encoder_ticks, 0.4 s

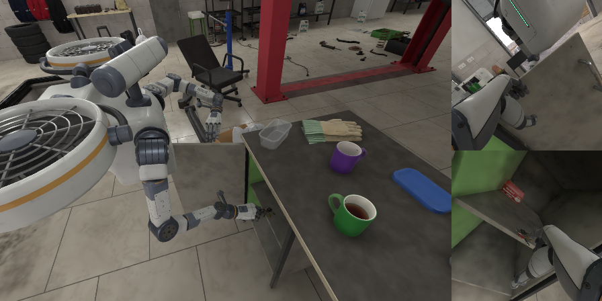R joints -12 21 -26 82 -66 -26 94, 404 -194 4, 41 -5 -91, 91 -9 41, 71, tips 15 -12 123, 15 104 124, 6 44 74, -10 40 66, -22 39 59. L joints 63 69 -86 100 147 -76 -106, 286 152 269, -21 -45 -87, 37 79 -50, 50, tips 15 -14 124, 21 -79 125, 4 -79 125, -12 -80 122, -27 -82 109. Torso joints 348. Camera 165 -668 922, 17 72 -67, 96 -28 -5
1907,2285,1758,2986,1293,1752,3122,71,15,-12,123,15,104,124,6,44,74,-10,40,66,-22,39,59,2764,2834,1066,3181,3716,1187,846,50,15,-14,124,21,-79,125,4,-79,125,-12,-80,122,-27,-82,109,348

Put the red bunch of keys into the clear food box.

1939,2325,1681,2963,1244,1703,3236,49,16,4,124,15,89,125,6,43,74,-10,40,65,-21,39,59,2764,2834,1066,3181,3716,1187,846,50,15,-15,124,21,-79,125,4,-80,125,-12,-80,122,-27,-83,109,348
